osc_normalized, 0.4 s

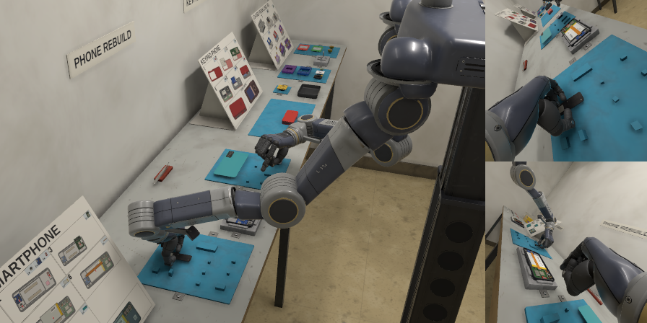R 411 -134 92, 35 65 -67, 31 60 74, 0, tips 21 44 80, 18 48 125, 6 44 75, -10 40 66, -22 38 60. L 546 232 4, 0 -4 -100, -3 100 -4, 9, tips 18 -29 106, 18 -63 108, 6 -44 71, -10 -41 63, -21 -39 57. Base. Camera 120 1131 849, 24 -84 -49, -96 -28 2

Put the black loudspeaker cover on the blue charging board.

[0.000, 0.000, 0.000, 0.000, 0.000, 0.000, 1.00, 0.000, 0.000, 0.000, 0.000, 0.000, 0.000, 0.000, 0.000, 0.000, 0.000, 0.000, 0.000, 0.000, 0.000, 0.000, 0.000, 0.000, 0.035, 0.000, 0.000, 0.000, 0.84, 0.000, 0.000, 0.000, 0.000, 0.000, 0.000, 0.000, 0.000, 0.000, 0.000, 0.000, 0.000, 0.000, 0.000, 0.000, 0.000, 0.000, 0.000]
